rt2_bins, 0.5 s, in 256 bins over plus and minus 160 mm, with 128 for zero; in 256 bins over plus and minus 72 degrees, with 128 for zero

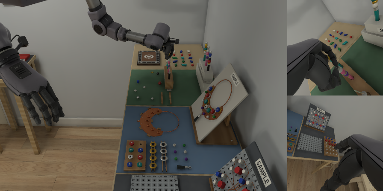R 430 -399 373, 0 0 -100, 100 0 0, 96, tips 15 -12 123, 26 105 124, 5 106 125, -16 106 122, -40 102 103. L 396 489 143, 0 4 -100, 18 -98 -4, 2, tips 16 -33 109, 22 -56 110, 5 -44 67, -12 -41 60, -27 -39 53. Base. Camera 942 -742 777, -42 72 -55, 87 49 -1

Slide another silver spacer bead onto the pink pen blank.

0 128 128 128 128 128 128 0 128 128 128 128 128 128 128 128 128 128 128 128 128 128 128 128 128 126 128 128 128 255 128 128 128 128 128 128 128 128 128 128 128 128 128 128 128 128 128 128
